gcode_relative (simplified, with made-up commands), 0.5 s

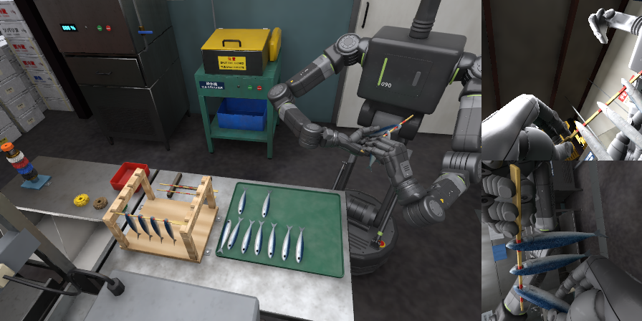R 327 16 284, -77 55 33, 22 71 -66, 8, tips 16 30 124, 16 61 126, 6 45 62, -10 43 56, -22 42 51. L 455 23 330, -40 -90 -17, 20 9 -97, 0, tips 16 -39 124, 21 -54 125, 4 -51 125, -12 -48 121, -28 -49 109. Base. Camera 1167 105 876, -57 -46 -68, -58 81 -7

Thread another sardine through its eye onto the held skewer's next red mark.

T1 G91 G1 X3.3 Y-1.2 Z0.1 A-0.2 B0.5 C0.0 S0.0
T2 M100 (thumb) -0.6 -1.1 -1.1
T2 M100 (index) -0.6 1.7 -1.4
T2 M100 (middle) -0.5 -1.9 0.6
